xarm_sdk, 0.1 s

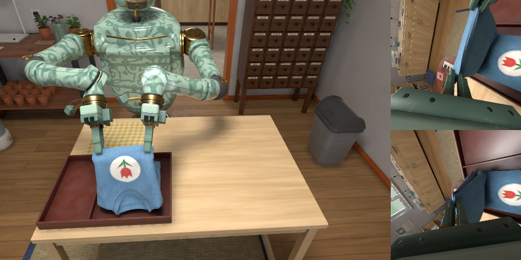R 690 -61 975, 69 12 -71, -72 5 -70, 6. L 691 78 976, 69 -11 -71, -72 -6 -69, 8. Base. Camera 1276 175 1479, -80 6 -60, 6 100 2
right.set_servo_cartesian([690.1, -60.5, 975.1, -135.5, 7.0, -87.0])
right.set_gripper_position(49)
left.set_servo_cartesian([690.6, 77.9, 976.1, -135.9, -6.6, -91.9])
left.set_gripper_position(59)
base.move(0.0, 0.0, 0.0)

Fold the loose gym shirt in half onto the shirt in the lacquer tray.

right.set_servo_cartesian([673.4, -60.3, 970.0, -135.7, 6.9, -87.0])
right.set_gripper_position(52)
left.set_servo_cartesian([673.5, 78.1, 971.0, -136.1, -6.5, -91.9])
left.set_gripper_position(46)
